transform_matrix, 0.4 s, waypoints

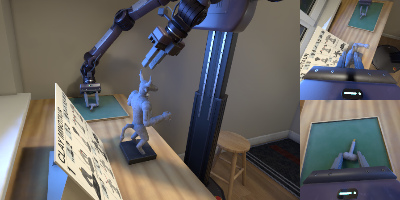R 363 -490 25, 30 57 -77, 89 -46 0, 44. L 473 -35 346, 14 -56 -82, -95 16 -27, 24. Base. Camera 1006 368 474, -76 -55 -36, -61 79 8
right matrix: 0.355 0.887 0.296 0.363 0.680 -0.462 0.569 -0.490 0.641 -0.001 -0.767 0.025; gripper: 0.044
left matrix: -0.282 -0.950 0.138 0.473 -0.812 0.159 -0.562 -0.035 0.512 -0.270 -0.815 0.346; gripper: 0.024
base: 0.000 0.000 0.000

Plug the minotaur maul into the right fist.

right matrix: 0.355 0.887 0.296 0.362 0.681 -0.462 0.568 -0.491 0.641 0.000 -0.768 0.061; gripper: 0.035
left matrix: -0.300 -0.925 0.234 0.526 -0.745 0.074 -0.663 0.031 0.596 -0.373 -0.711 0.387; gripper: 0.060
